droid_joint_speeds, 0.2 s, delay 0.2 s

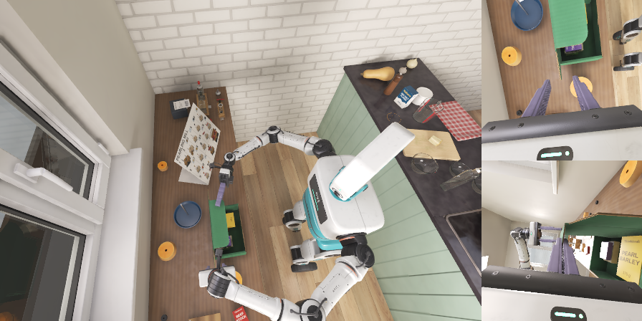R joints 56 45 -61 83 -24 42 0, 586 -57 238, 28 96 1, 1 0 -100, 2. L joints 107 35 -97 61 -68 87 -60, 605 225 243, 11 -27 -96, -99 -7 -9, 52. Torso joints 387. Base. Camera 513 319 1306, -5 -50 -87, -100 9 0

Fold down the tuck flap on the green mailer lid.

[0.24, 0.02, -0.20, -0.02, -0.04, 0.04, 0.55, 0.75, 0.00, 0.00, 0.00, 0.00, 0.00, 0.00, 0.00, 0.60, 0.000, 0.000, 0.000, 0.00]
